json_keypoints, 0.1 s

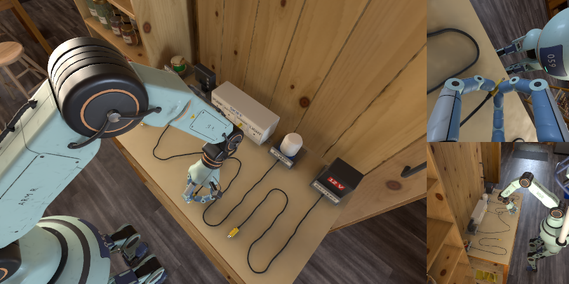R 347 -120 868, -60 -4 -80, -46 84 29, 10, tips 0 -14 133, 8 5 130, -12 8 132. Base. Camera 242 -315 1553, 38 37 -85, 72 -70 1
{"arm": {"points": [418.7, -114.6, 964.3, 353.9, -132.4, 863.8, 340.3, -107.5, 872.5], "thumb": [0.0, -14.0, 132.5], "index": [8.3, 5.1, 130.0], "middle": [-12.0, 8.5, 132.4]}, "base": [0.0, 0.0, 0.000]}

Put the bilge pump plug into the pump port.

{"arm": {"points": [419.1, -114.7, 967.5, 351.8, -128.3, 868.5, 342.7, -111.5, 874.4], "thumb": [0.0, -8.0, 128.5], "index": [6.2, 4.2, 129.4], "middle": [-5.0, 0.5, 126.4]}}
